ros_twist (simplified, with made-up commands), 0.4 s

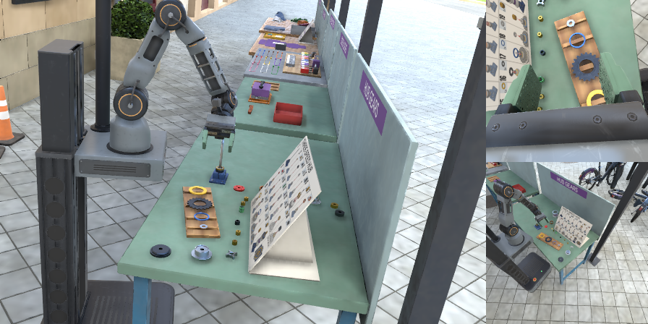R 351 -138 1058, -12 -82 -56, -99 14 1, 73. Base. Camera 227 -1645 1617, 13 92 -37, 99 -10 11

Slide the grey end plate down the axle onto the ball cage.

twist: {linear: {x: -0.095, y: -0.208, z: -0.079}, angular: {x: 0.07, y: -0.01, z: -0.09}}
gripper: {position: 0.073}
cmd_vel: {linear: {x: 0.000, y: 0.000}, angular: {z: 0.000}}
